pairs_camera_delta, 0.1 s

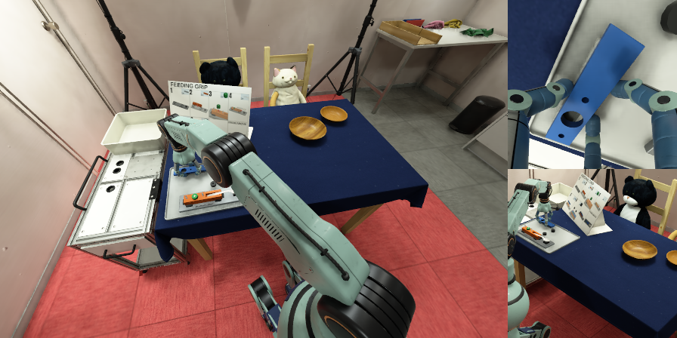R -292 8 831, -1 63 78, 20 76 -61, 45, tips 0 -31 148, 25 16 147, -26 16 147. Camera 679, 0 -63 -78

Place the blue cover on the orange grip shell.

position x=+0 y=+1 z=+0 rotation rx=-0.1 ry=+0.0 rz=+0.0 grip=-18 thumb thumb_x=+0 thumb_y=+13 thumb_z=-3 index index_x=-5 index_y=-5 index_z=-2 middle middle_x=+7 middle_y=-6 middle_z=-2
